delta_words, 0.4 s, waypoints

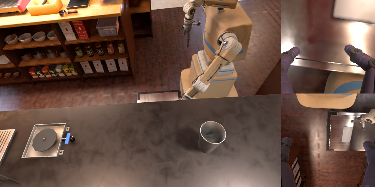R 262 850 1135, 0 100 0, 1 0 -100, 126, tips 0 -74 146, 0 74 147. L 196 1435 868, -32 95 4, -19 -11 98, 82, tips 0 38 147, 0 -61 147. Camera 1646, -8 79 60, 99 10 0

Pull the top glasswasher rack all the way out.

R right 0 L left 37 up 99 near 103 tipnear 16 cw 4 tipright 4 close 22t500500500i500523500
